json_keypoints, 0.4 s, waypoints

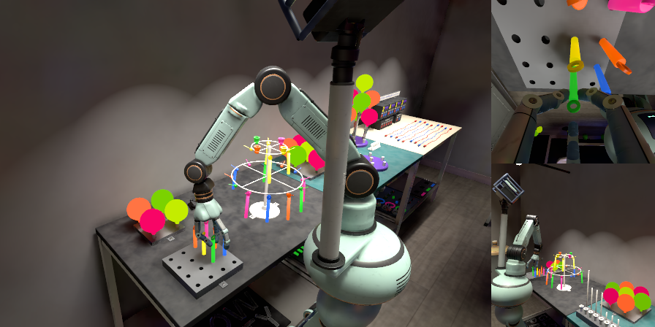R 272 327 898, -30 -1 -96, -45 -88 14, 43, tips 0 -14 146, 12 8 147, -51 30 147. Base. Camera -385 866 1579, 63 -65 -42, -70 -71 4
{"arm": {"points": [307.2, 327.5, 1012.8, 285.7, 354.4, 893.7, 257.6, 299.2, 902.8], "thumb": [0.0, -13.6, 146.4], "index": [12.5, 7.8, 146.9], "middle": [-51.5, 29.9, 146.7]}, "base": [0.0, 0.0, 0.000]}

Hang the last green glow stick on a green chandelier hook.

{"arm": {"points": [343.0, 292.8, 1124.6, 312.7, 304.4, 1006.7, 304.6, 258.1, 1013.8], "thumb": [0.0, -10.3, 144.9], "index": [7.8, 3.0, 144.2], "middle": [-51.8, 30.2, 146.6]}, "base": [-0.1, 0.0, 0.000]}
